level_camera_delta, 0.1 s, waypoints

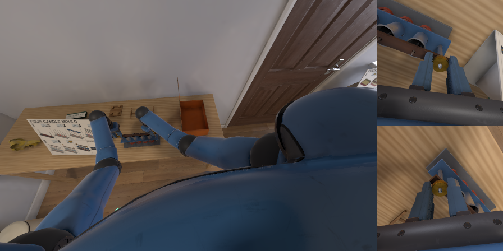R -247 783 393, 0 100 0, -46 0 -89, 26. L -486 786 368, 0 100 -1, -95 0 -32, 26. Base. Camera 1739, 0 87 49, 100 0 0

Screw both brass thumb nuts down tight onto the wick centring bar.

R499501500500575500474 L500500502501554500474 B499500500
